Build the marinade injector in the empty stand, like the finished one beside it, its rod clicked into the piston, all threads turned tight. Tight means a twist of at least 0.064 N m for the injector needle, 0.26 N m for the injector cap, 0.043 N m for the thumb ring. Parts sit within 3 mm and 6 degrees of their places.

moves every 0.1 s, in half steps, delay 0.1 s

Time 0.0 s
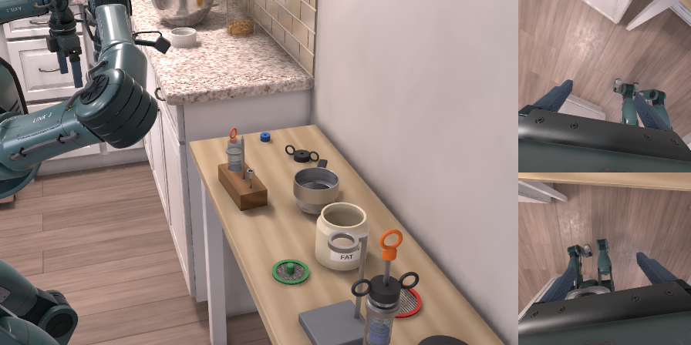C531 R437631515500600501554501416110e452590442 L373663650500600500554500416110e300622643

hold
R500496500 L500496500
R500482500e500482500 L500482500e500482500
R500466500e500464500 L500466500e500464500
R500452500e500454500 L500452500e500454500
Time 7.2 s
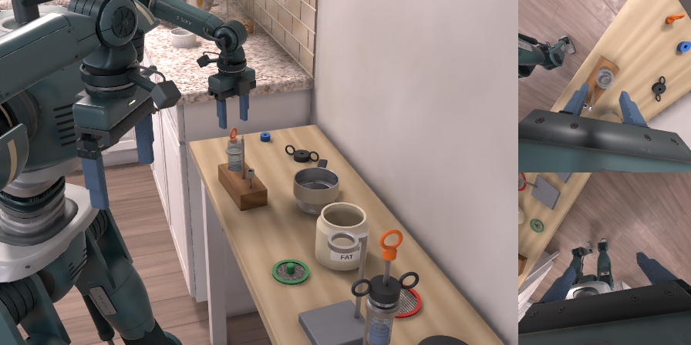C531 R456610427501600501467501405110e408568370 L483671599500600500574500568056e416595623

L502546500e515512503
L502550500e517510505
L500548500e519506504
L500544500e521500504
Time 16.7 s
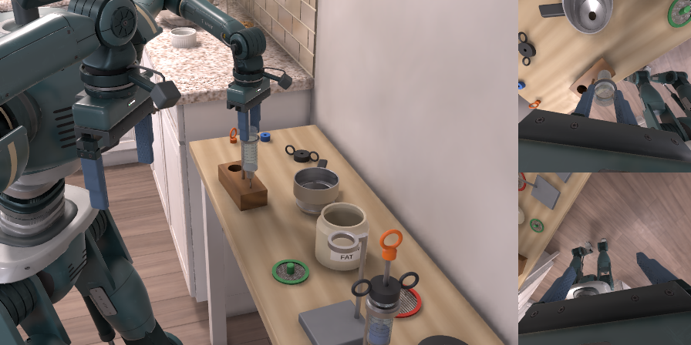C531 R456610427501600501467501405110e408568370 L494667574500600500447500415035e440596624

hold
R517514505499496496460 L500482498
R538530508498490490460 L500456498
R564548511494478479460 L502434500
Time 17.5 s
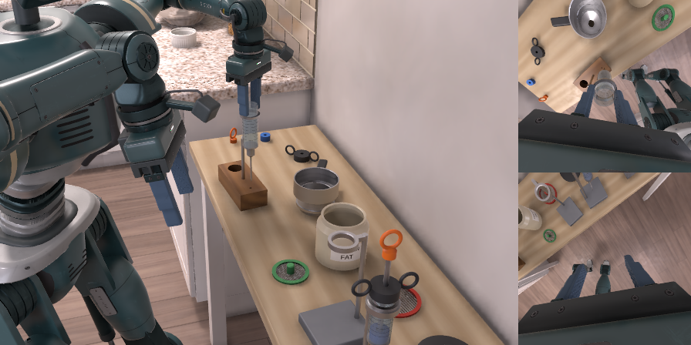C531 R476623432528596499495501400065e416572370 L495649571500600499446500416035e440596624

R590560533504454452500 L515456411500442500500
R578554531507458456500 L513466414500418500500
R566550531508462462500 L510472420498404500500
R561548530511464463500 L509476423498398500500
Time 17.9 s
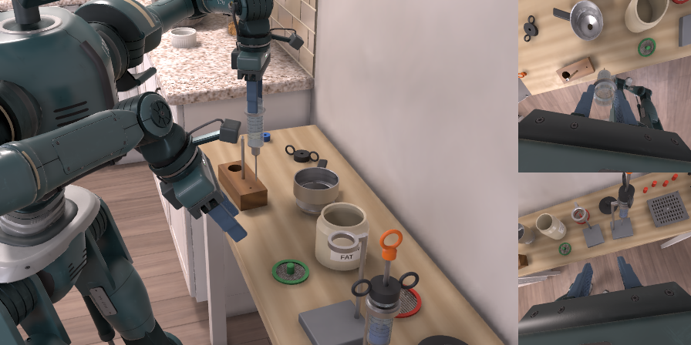C531 R493636439555582516528501404046e421582368 L498640553500600500489500401035e461600619

R561550530515466464500 L507480423498396500500e589508447
R559552529517466466500 L508482421500394500500e584498444
R557554527520464467500 L508480421500394500500
R554556526522462467500e504538499 L508480419498392500500e570478433
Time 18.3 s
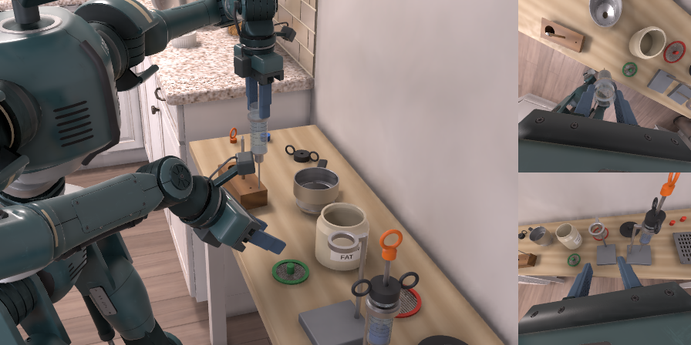C531 R506647446566564540551501414046e423594366 L500636536500600501560501420035e480602608

R554560524524462469500e529548510 L506482417498388500500e563474430
R552560524526462468500 L507480415498386500500e559476427
R551562520528464470500 L507480415498386500500e553476420
R550560514529464474500e577530546 L509480414500386500500
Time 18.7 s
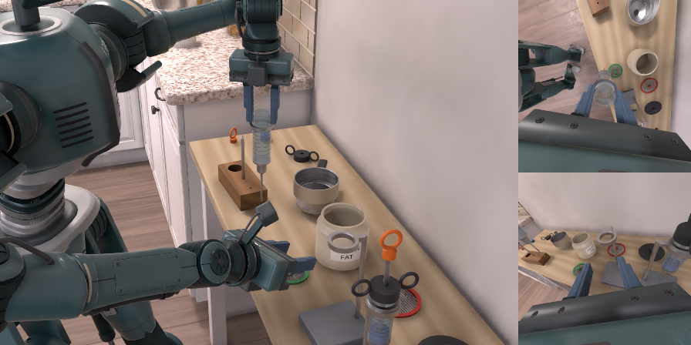C531 R517659451563539567573501432046e429604369 L501631518500600500599500488035e495597592

R547562511530464478500 L509480416500386500500
R538554508525472483500 L511478416500388500500e529462425
R528538507514484489500 L511476416498388498500e519448425
R519522504505494495500 L514472418498386498500e513448426
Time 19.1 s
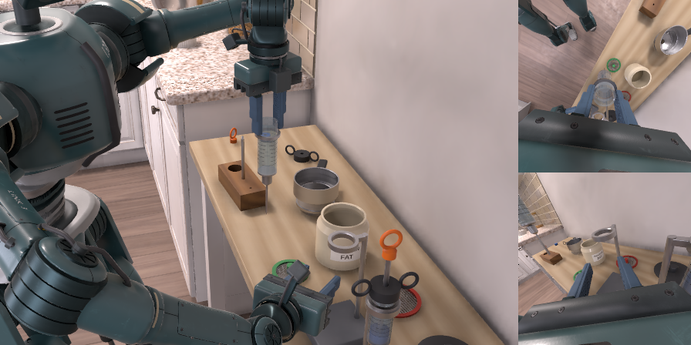C531 R525671454549516586587500451046e445613380 L504627500499600501576500565035e504591575

R511510502502498500500 L518470421500386500500e509456425
R506504501 L523468424500386500500
L528464425500388500500
L535460432498388498500
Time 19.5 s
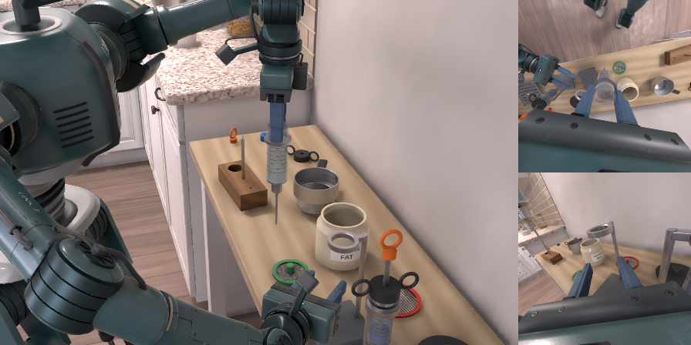C531 R527674454547514587588501452046e448617384 L508621483499600501503499600035e506581559

L541456439498388498500
L548454447500386498500
L556452456500386500500
L563454467500392500500
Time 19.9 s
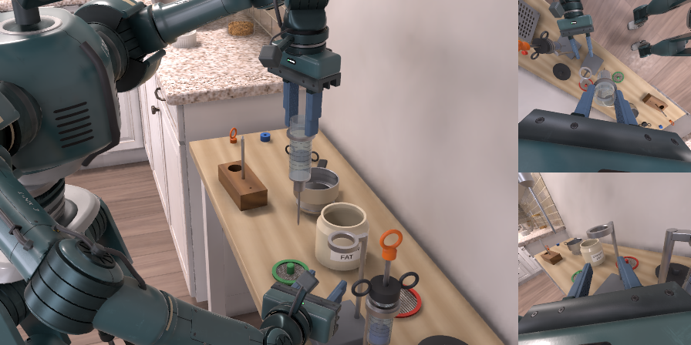C531 R527674454547514587588500452046e448617384 L518611471500600500428500570035e504573544

L569460478500398500500
L565478487500418498500
L550504494500450498500
L530526498500478498500
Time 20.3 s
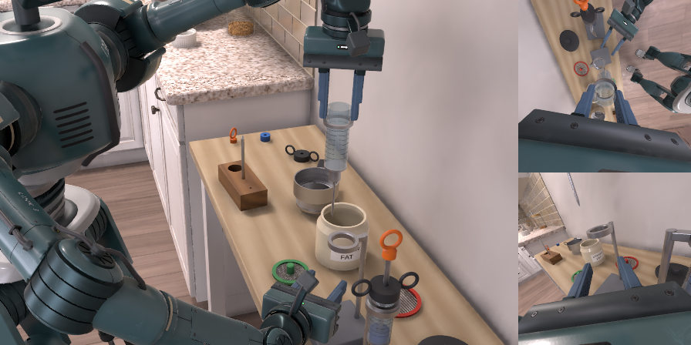C531 R527674454547515587588500452046e448617384 L531605467500600500401500511035e501569533

L514536499500492500500
L502530502
L498518500
L500508500
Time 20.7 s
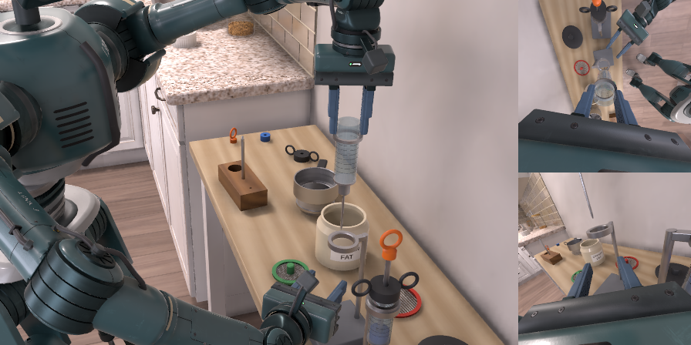C531 R527674454547515587588500452046e448617384 L534611467500600500400500505035e502572533

hold
hold
hold
R511500516502500498500 L502516498498490500500
R521500534 L505534495498480498500
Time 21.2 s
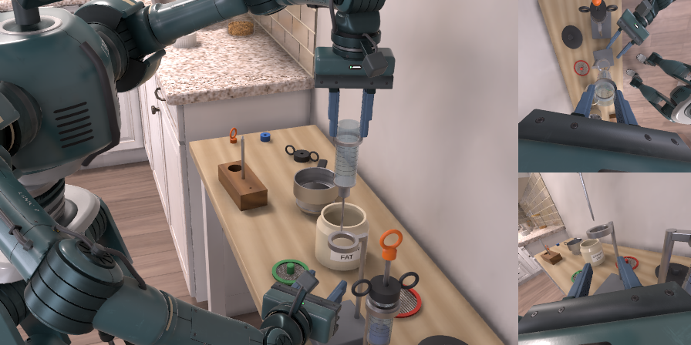C531 R527674454547515587588500452046e448617384 L534612467500600500400500505035e503572533

R528502549 L507552496500482500500
R531500553 L504560497500490500500
R528500545 L500570498500496500500
R519500533500500500500 L500576500
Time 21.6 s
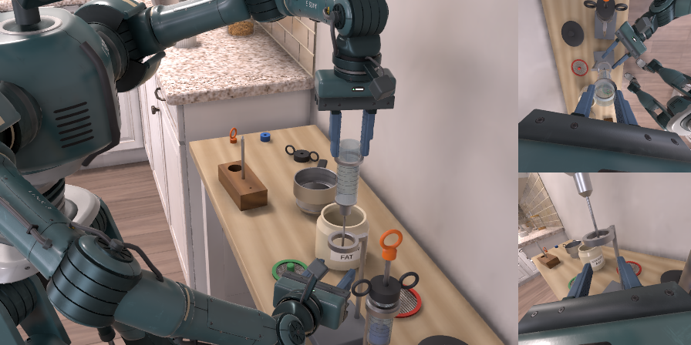C531 R533674463547513587588500452046e453620390 L535622466500600500400500494035e504576534

R510500520 L500572500
R506500511 L500560500
L498546500
L500534500
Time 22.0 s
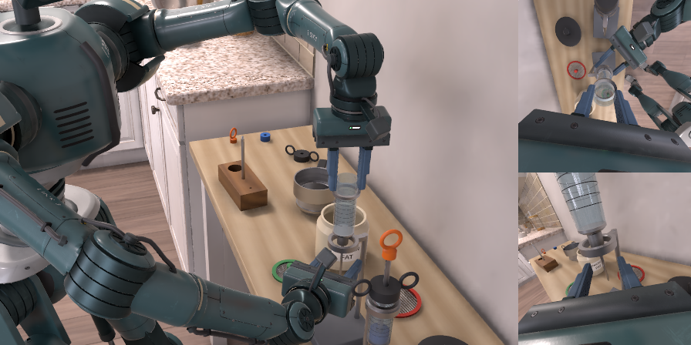C531 R536674468547513587588500452046e456621394 L535637466500600500400500493035e507583535

L500528500
L498528500
L500524500
L500520500
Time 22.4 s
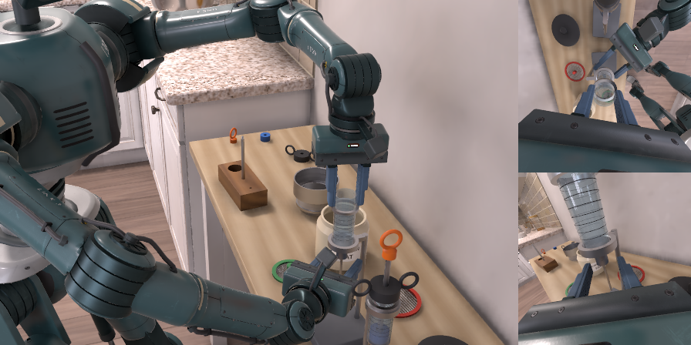C531 R536674468547513587588500452046e456621394 L535643466501600500400501493035e507586536

L500512500
L498506500
hold
L500502498
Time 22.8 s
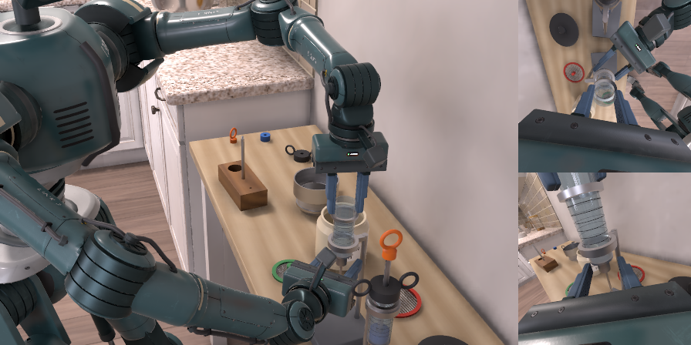C531 R536674468547513587588500452046e456621394 L535646466500600500400500493035e508588536

hold
hold
R500498500500500500468
L498498500
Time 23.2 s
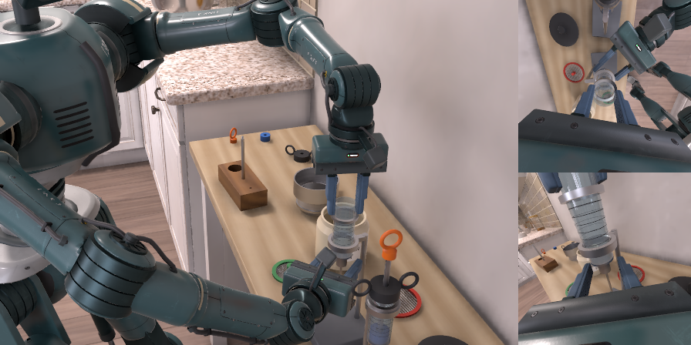C531 R536674468547513587588500452046e456621394 L535647466500600500400500493035e508588536

R500500500
hold
hold
R500500500500500500492
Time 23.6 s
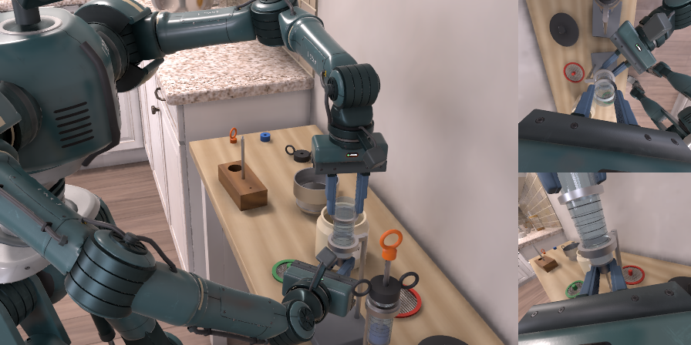C531 R536674468547513587588500452019e456621394 L535647466501600500400501493035e508588536

L500500500498508500500
L500500500498546500500
R500500500500500500504 L500500500500588500500
L500498498500608500500
